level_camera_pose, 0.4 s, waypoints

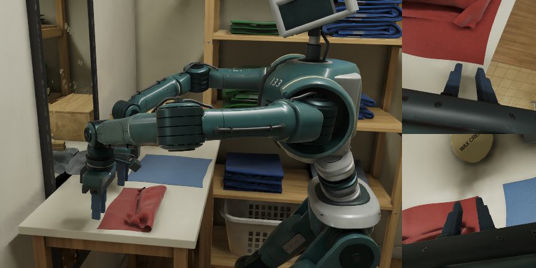R -223 505 1143, -8 100 3, 10 -2 99, 25. L -247 505 942, -8 100 1, -12 0 -99, 25. Base. Camera 542, 1 30 95, 100 -2 0
R444626536492600503510498599025 L438626485492600501488500401025 B500500500

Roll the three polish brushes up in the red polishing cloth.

R444631535491600502510499599028 L439631484
